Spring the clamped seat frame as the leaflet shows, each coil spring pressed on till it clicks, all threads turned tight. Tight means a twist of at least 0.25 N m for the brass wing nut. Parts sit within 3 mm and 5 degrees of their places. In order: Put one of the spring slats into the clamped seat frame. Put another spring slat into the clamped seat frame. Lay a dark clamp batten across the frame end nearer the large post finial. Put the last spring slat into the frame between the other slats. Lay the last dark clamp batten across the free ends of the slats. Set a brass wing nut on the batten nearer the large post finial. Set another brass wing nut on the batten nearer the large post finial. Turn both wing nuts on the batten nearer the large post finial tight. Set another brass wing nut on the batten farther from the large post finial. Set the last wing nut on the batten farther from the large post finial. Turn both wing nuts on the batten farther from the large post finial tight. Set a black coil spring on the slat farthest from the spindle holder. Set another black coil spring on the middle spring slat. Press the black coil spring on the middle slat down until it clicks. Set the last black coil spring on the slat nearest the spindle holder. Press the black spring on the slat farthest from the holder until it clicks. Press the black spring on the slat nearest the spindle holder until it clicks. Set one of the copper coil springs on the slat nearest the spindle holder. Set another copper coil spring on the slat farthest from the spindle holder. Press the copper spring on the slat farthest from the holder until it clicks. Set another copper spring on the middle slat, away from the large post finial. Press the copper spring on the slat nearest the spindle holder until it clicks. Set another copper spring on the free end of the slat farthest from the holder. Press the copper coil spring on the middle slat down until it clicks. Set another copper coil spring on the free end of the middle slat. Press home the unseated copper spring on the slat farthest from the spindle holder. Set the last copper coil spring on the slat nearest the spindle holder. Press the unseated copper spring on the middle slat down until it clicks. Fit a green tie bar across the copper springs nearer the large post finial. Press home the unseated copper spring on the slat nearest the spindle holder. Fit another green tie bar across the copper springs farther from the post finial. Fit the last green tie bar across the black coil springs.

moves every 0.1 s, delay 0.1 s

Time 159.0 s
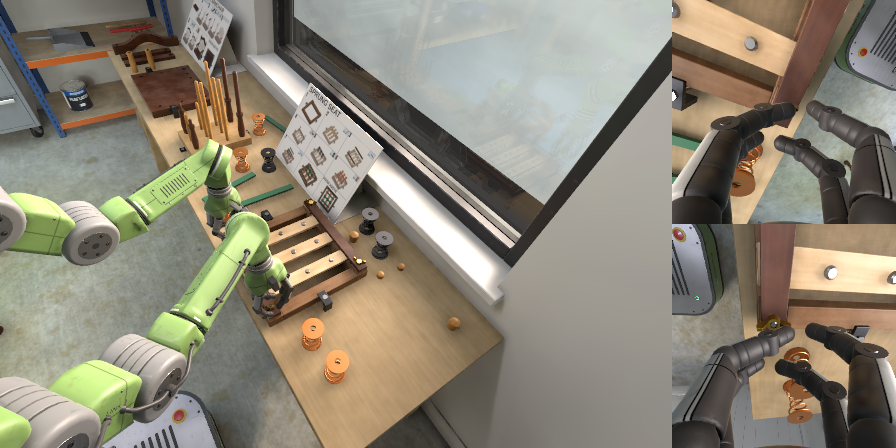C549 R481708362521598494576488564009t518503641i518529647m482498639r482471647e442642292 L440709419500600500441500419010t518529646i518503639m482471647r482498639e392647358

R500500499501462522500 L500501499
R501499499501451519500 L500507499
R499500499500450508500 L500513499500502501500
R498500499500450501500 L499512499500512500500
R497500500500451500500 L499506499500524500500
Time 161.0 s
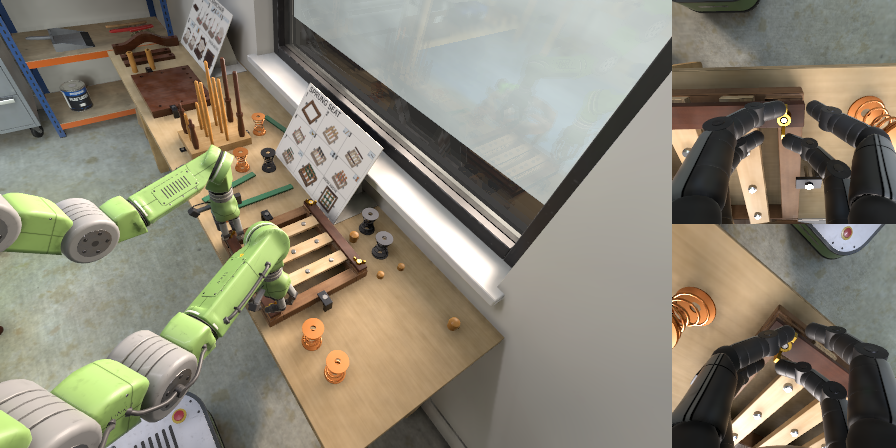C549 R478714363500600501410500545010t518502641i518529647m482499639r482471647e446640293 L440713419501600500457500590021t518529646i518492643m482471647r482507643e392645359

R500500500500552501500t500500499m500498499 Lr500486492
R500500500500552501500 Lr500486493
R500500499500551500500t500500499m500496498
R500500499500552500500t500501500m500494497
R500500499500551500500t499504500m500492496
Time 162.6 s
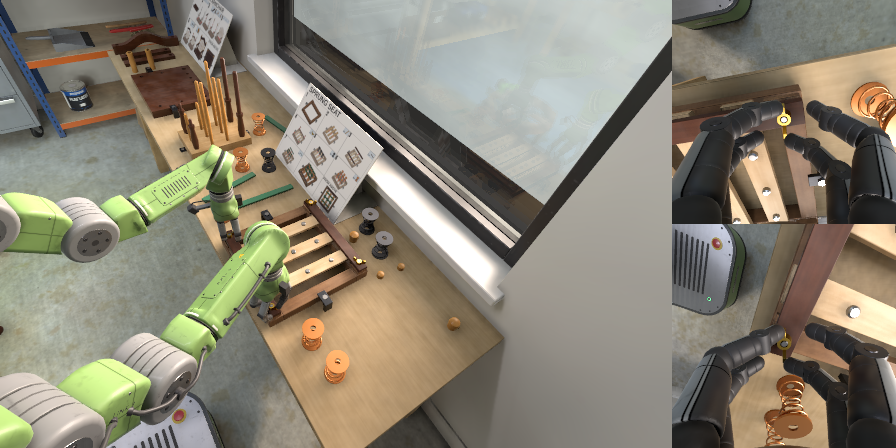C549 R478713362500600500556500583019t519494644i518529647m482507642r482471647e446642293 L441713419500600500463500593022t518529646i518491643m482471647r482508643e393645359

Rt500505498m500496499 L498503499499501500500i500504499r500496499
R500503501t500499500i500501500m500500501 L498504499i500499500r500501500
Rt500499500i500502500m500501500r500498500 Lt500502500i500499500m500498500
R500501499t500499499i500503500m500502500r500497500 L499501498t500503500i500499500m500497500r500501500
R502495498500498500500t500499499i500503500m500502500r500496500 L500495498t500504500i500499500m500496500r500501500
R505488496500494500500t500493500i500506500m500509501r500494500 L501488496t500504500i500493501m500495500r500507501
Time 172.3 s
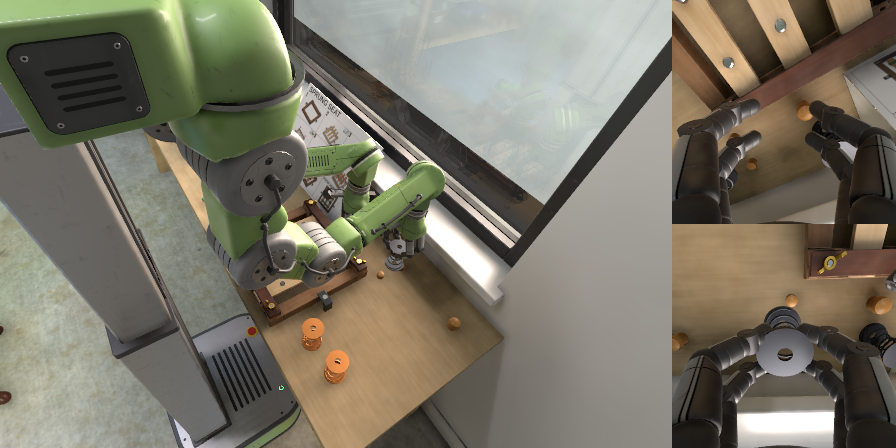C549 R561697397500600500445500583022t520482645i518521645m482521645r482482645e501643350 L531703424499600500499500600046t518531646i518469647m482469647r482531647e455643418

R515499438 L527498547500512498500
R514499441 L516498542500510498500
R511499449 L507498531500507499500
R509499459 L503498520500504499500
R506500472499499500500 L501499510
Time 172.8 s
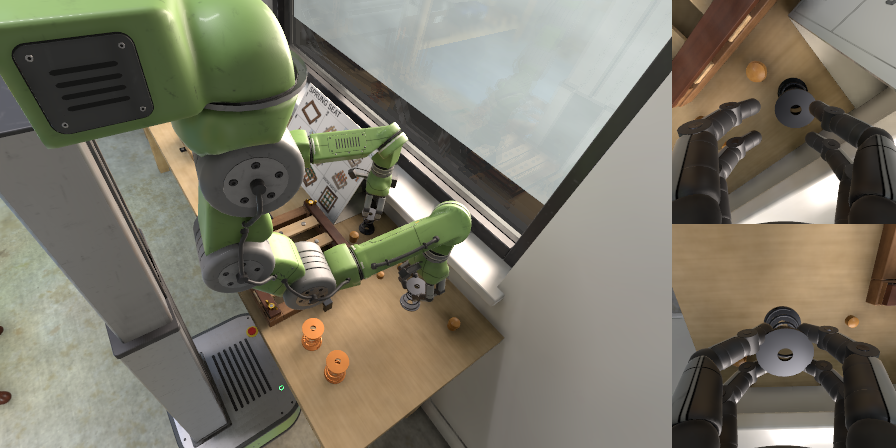C549 R569696367500600501445500583022t520482645i518521645m482521645r482482645e497644339 L546703443499600500519501598046t518531646i518469647m482469647r482531647e471635426

R504499482
R501499491 L499499501
hold
R499499500
hold
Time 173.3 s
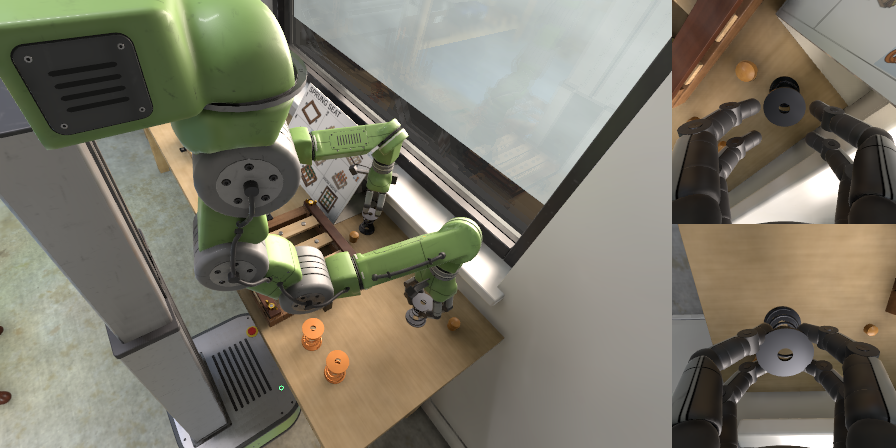C549 R570697358500600500444500583022t520482645i518521645m482521645r482482645e497644337 L546703446500600500520500598046t518531646i518469647m482469647r482531647e471635427

hold
hold
L499500501
R498499501 L498500501
Rt498523489i501462480m501464481r501537480 L498499501
hold
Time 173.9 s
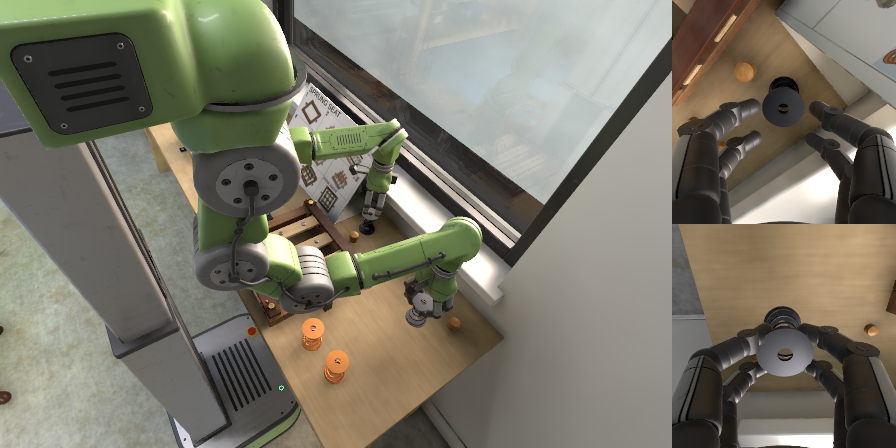C549 R570697358500600500444500583022t520482645i518521645m482521645r482482645e497644338 L546703446500600500520500598046t518531646i518469647m482469647r482531647e471635427

R499498500i501462480m501464481r501536480
Ri501462480m501464481r501536481
Ri501462480m501464481r501536481 L499501500
Ri501462480m501464481r501536481 L499503500
Ri501462480m501464481r501536481 L498505500
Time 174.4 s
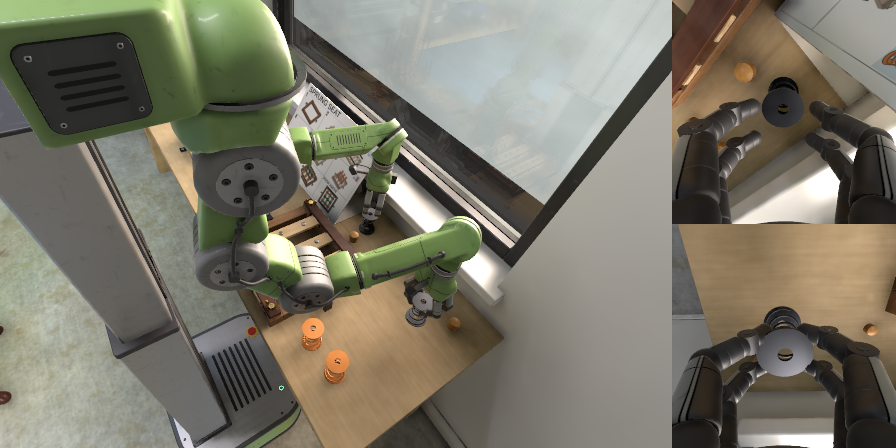C549 R570696358500600500444500583022t519482645i518520645m482521645r482482645e497644338 L546703446500600500520500598046t518531646i518469647m482469647r482531647e471635427

Ri501462480m501464481r501536481 L498505499
Ri501462480m501464481r501536481 L498505499
Ri501462480m501464481r501536481 L499505499
Ri501462480m501464481r501536481 L499505500
Ri501462480m501464481r501536481 L498505500501500500500
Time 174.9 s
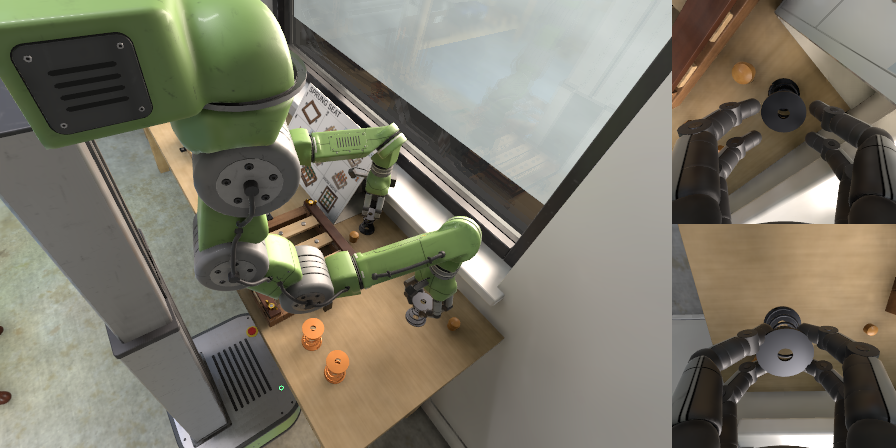C549 R570696358500600500444500583022t519482645i518520645m482521645r482482645e497644338 L546706446500600500520500598046t518531646i518469647m482469647r482531647e472635427

Ri501462480m501464481r501536481 L498506500
Ri501462480m501464481r501536481 L499506499
Ri501462480m501464481r501536481 L499505499
Ri501462480m501464481r501536481 L499505500
Ri502462480m502464481r502536481 L499505500
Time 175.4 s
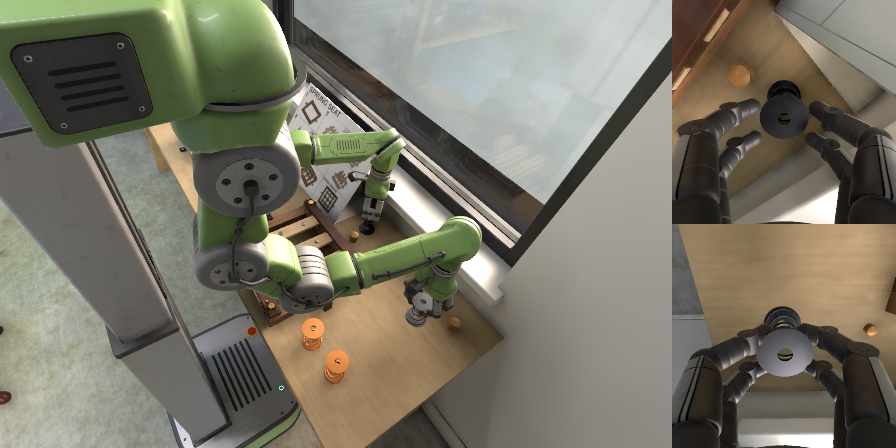C549 R570696358500600500444500583022t519482645i518520645m482521645r482482645e497644338 L546709446500600501520500598046t518531646i518469647m482469647r482531647e472636427

Ri502462480m502464481r502536481 L499505500
Ri502462480m502464481r502536481 L498505500
Ri502462480m502464481r502536481 L498505500
Ri502462480m502464481r502536481 L498505500
Ri502462480m502464481r502536481 L499504500
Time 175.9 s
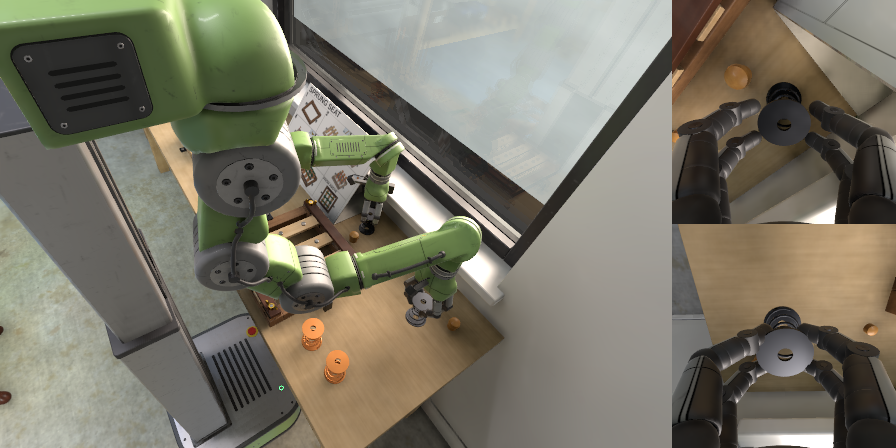C549 R570696358500600500444500583022t519482645i518520645m482521645r482482645e497644338 L546713446500600500520500598046t518531646i518469647m482469647r482531647e472636427

Ri502462480m502464481r502536481 L499502500
Ri502462480m502464481r502536481
Rt499522490i502462480m502464481r502536481
Ri502462480m502464481r502536481
Ri502462480m502464481r502536481 Lt500496500i500505500m500505500r500495500
Ri502462480m502464481r502536481 L499498500
Ri502462480m502464481r502536481 L499498500499500499500t500496500i500506500m500505500r500495500
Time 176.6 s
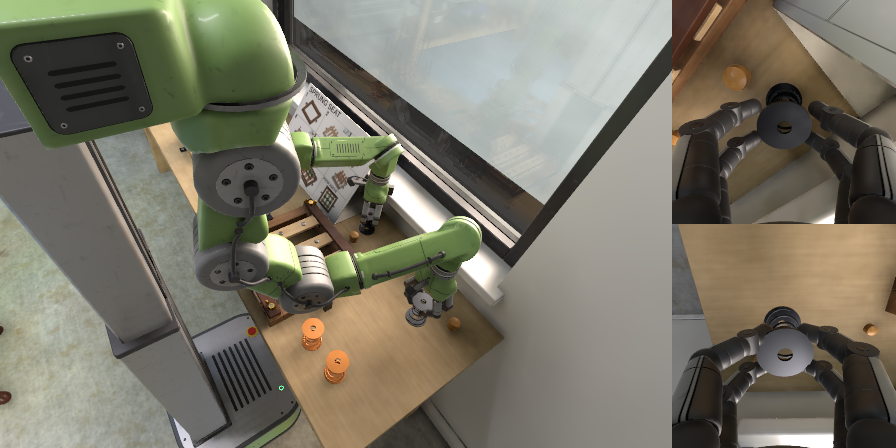C549 R570696358500600500444500583022t519482645i518520645m482521645r482482645e497644338 L546713446500600501520499598042t518529646i518471647m482471647r482529647e472636427

Ri502462480m502464481r502536481 L499500500t500496500i500506500m500505500r500495500
Ri502462480m502464481r502536481 Lt500496500i500502500m500505500r500499500
Ri502462480m502464481r502536481 Lt500496501i500500499m500505500r500501500
Ri502462480m502464481r502536481 Lt500497499i500507498m500505498r500494498
Ri502462480m502464481r502536481 Lt500486495i500523492m500521492r500478493
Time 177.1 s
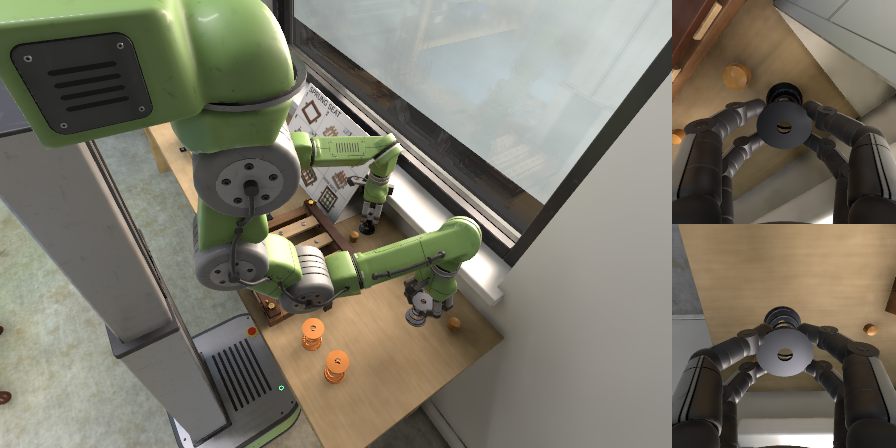C549 R570696358500600500444500583022t519482645i518520645m482521645r482482645e497644338 L546713446501600500520500598035t518525647i518475647m482476647r482526647e472636427

Ri502462480m502464481r502536481 Lt500476490i500536484m500534484r500465485
Ri502462480m502464481r502536481 L499499500t500472487i500540479m500538480r500461480
Ri502462480m502464481r502536481 Li500539480m500537481r500462481
Rt498522490i502462480m502464481r502536481 Lt500474488
Ri502462480m502464481r502536481 Lt500475489r500463482
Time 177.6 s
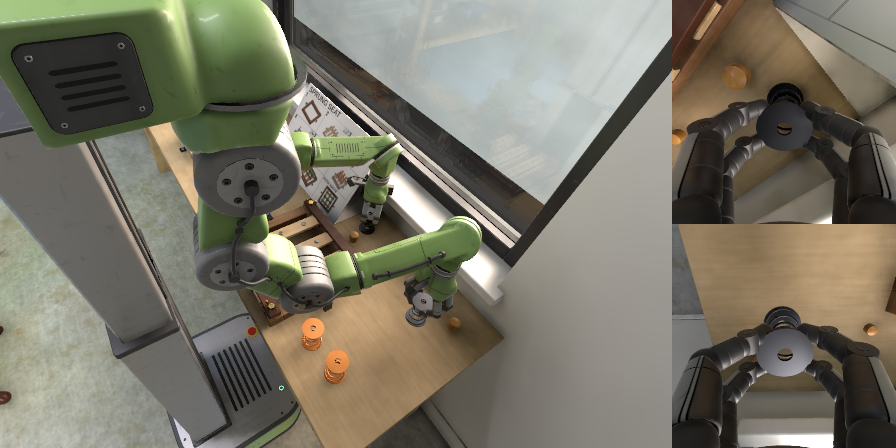C549 R570696358500600500444500583022t519482645i518520645m482521645r482482645e497644338 L546714446501600500520500598028t519522645i518478646m482479646r482523645e472636427

Ri502462480m502464481r502536481
Ri502462480m502464481r502536481
Ri502462480m502464481r502536481
Ri502462480m502464481r502536481 L498497500
Ri502462480m502464481r502536481 L498493500
Ri502462480m502464481r502536481 L499487499
Ri502462480m502463481r502536481 L499478496500499500500
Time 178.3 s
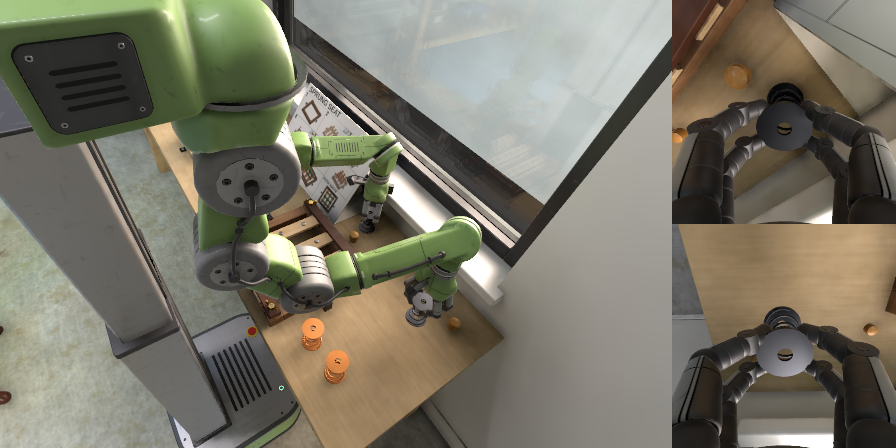C549 R570696358500600500444500583022t519482645i518520645m482521645r482482645e497644338 L546711445501600500520500598028t519522645i518478646m482479646r482523645e471636427

Ri502462480m502463481r502536481 L500470491500497500500
Ri502462480m502463481r502536481 L502465483500494500500
Ri502462480m502464481r502536481 L504467474500492501500
Ri502462480m502464481r502536481 L505474465500489501500
Ri502462480m502464481r502536481 L506483462500488501500
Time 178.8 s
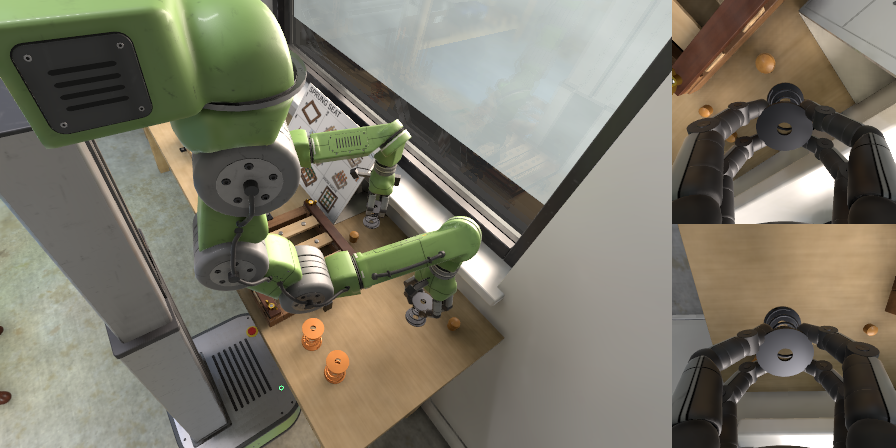C549 R570696358500600500444500583022t519482645i518520645m482521645r482482645e497644338 L548696435501600500508500600028t519522645i518478646m482479646r482523645e471635423

Ri502462480m502464481r502536481 L505491465499488500500
Ri502462480m502464481r502536481 L504496473499491500500
Ri502462480m502464481r502536481 L502498482499494500500
Ri502462480m502463481r502536481 L500499490500497500500
Ri502462480m502463481r502536481 L499499496
